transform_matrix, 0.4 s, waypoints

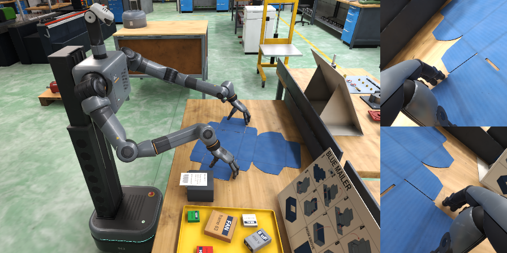R 640 -222 22, -10 2 -99, 97 -23 -10, 96, tips 17 -13 122, 29 106 123, 6 109 124, -18 107 121. L 739 235 22, -10 3 -99, -97 21 11, 96, tips 17 13 122, 29 -106 123, 6 -107 125, -18 -107 121. Base. Camera 596 -1148 843, -10 84 -53, 100 9 -4
right matrix: 0.228 0.968 -0.103 0.640 0.974 -0.227 0.016 -0.222 -0.008 -0.103 -0.995 0.022; gripper: 0.096; thumb: 0.017 -0.013 0.122; index: 0.029 0.106 0.123; middle: 0.006 0.109 0.124; ring: -0.018 0.107 0.121
left matrix: -0.213 -0.972 -0.103 0.739 -0.977 0.211 0.026 0.235 -0.003 0.106 -0.994 0.022; gripper: 0.096; thumb: 0.017 0.013 0.122; index: 0.029 -0.106 0.123; middle: 0.006 -0.107 0.125; ring: -0.018 -0.107 0.121
base: 0.000 0.000 0.000

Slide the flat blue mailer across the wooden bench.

right matrix: 0.227 0.968 -0.111 0.610 0.974 -0.226 0.018 -0.214 -0.008 -0.112 -0.994 0.019; index: 0.029 0.106 0.124; middle: 0.006 0.106 0.125
left matrix: -0.214 -0.971 -0.105 0.687 -0.977 0.212 0.025 0.240 -0.002 0.108 -0.994 0.018
base: 0.000 0.000 -0.001
